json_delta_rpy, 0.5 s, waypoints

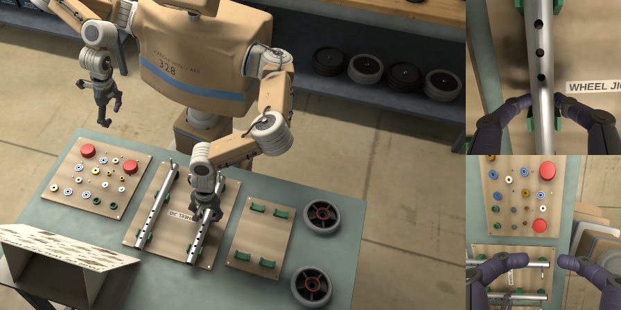R 336 -122 256, 0 0 -100, -99 -17 0, 32, tips 0 -25 130, 0 24 131. L 407 239 31, 0 0 -100, 17 -99 0, 21, tips 0 19 145, 0 -19 146. Base. Camera 1012 622 1344, -53 -26 -81, -45 89 1

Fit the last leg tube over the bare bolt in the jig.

{"right": {"position": {"x": 0.3, "y": -0.1, "z": -0.2}, "rotation": {"roll": -0.4, "pitch": -0.1, "yaw": 0.0}, "thumb": {"thumb_x": 0.0, "thumb_y": 0.2, "thumb_z": -0.1}, "index": {"index_x": 0.0, "index_y": 0.0, "index_z": 0.1}}, "left": {"position": {"x": -0.5, "y": -0.5, "z": -0.6}, "rotation": {"roll": 0.0, "pitch": -0.2, "yaw": -0.2}, "grip": 0.28, "thumb": {"thumb_x": 0.0, "thumb_y": 12.7, "thumb_z": 0.2}, "index": {"index_x": 0.0, "index_y": -12.2, "index_z": -0.1}}, "base": {"forward": 0.2, "left": -0.1, "turn_left": -0.1}}
